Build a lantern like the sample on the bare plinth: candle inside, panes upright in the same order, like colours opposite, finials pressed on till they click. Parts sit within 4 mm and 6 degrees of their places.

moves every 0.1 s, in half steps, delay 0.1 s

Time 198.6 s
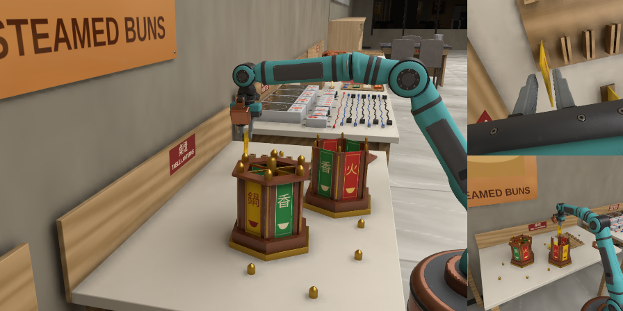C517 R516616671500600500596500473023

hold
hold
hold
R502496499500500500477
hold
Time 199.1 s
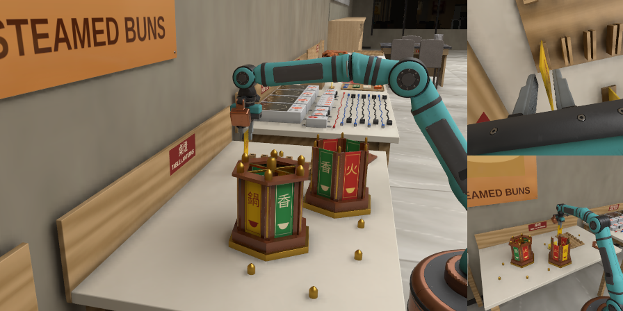C517 R516617671500600500596500473023

hold
hold
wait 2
R502474499
R502448499
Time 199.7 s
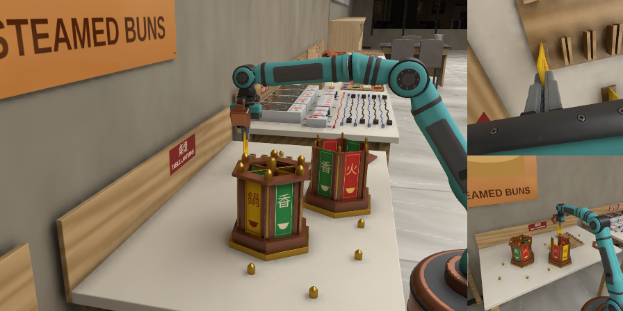C517 R516617671500600500596500473002

R501416498
R505402495
R518404476
R533412455
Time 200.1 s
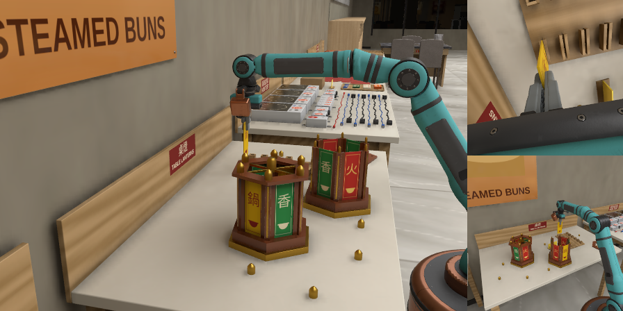C517 R516608671500600500596500473002

R552416427
R564414409
R573416396
R575416391
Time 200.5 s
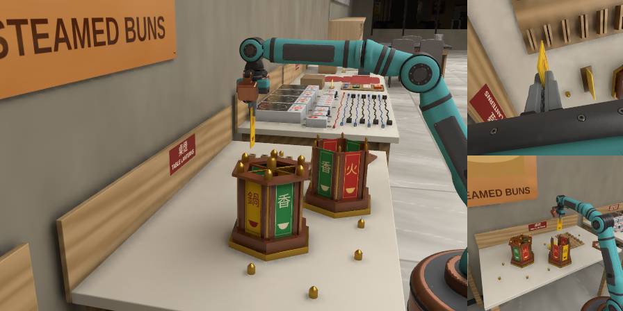C517 R522593663500600500596500473002

R577418389
R579420388
R579420388
R579422388
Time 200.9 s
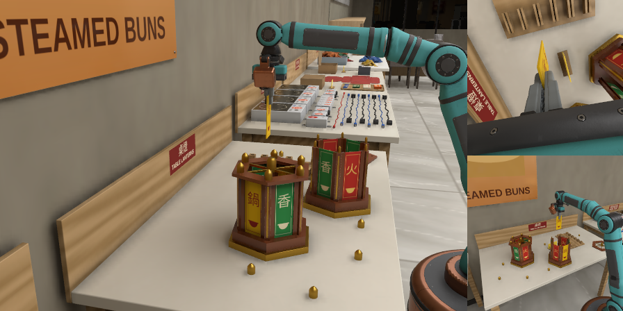C517 R536577641500600500596500473002

R579424388
R580428386
R582434385
R580440388
